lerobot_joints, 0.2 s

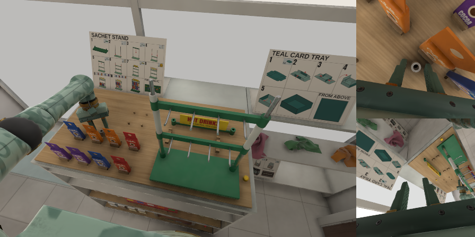R joints 113 69 -71 86 -122 134 -82, 444 -405 514, 28 31 -91, -84 53 -7, 30. L joints 49 40 -42 45 104 -117 -115, 452 438 30, -28 -18 -94, -53 85 0, 38. Torso joints 444. Base. Head 12 50. Camera 110 16 617, 63 13 -77, 21 -98 0
{"right_j1.pos": 113.5, "right_j2.pos": 68.7, "right_j3.pos": -71.1, "right_j4.pos": 86.1, "right_j5.pos": -121.9, "right_j6.pos": 134.1, "right_j7.pos": -82.1, "right_grip.pos": 27, "left_j1.pos": 48.8, "left_j2.pos": 39.5, "left_j3.pos": -42.0, "left_j4.pos": 44.8, "left_j5.pos": 103.6, "left_j6.pos": -116.7, "left_j7.pos": -114.5, "left_grip.pos": 34, "t1.pos": 443.8, "forward.pos": 0.0, "left.pos": 0.0, "turn_left.pos": 0.0, "pan.pos": 12.0, "tilt.pos": 49.9}

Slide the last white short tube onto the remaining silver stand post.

{"right_j1.pos": 113.5, "right_j2.pos": 68.7, "right_j3.pos": -71.1, "right_j4.pos": 86.0, "right_j5.pos": -121.9, "right_j6.pos": 134.1, "right_j7.pos": -82.2, "right_grip.pos": 27, "left_j1.pos": 49.0, "left_j2.pos": 39.4, "left_j3.pos": -42.0, "left_j4.pos": 44.6, "left_j5.pos": 103.6, "left_j6.pos": -116.8, "left_j7.pos": -114.5, "left_grip.pos": 0, "t1.pos": 443.9, "forward.pos": 0.2, "left.pos": 0.0, "turn_left.pos": 0.0, "pan.pos": 11.9, "tilt.pos": 49.9}
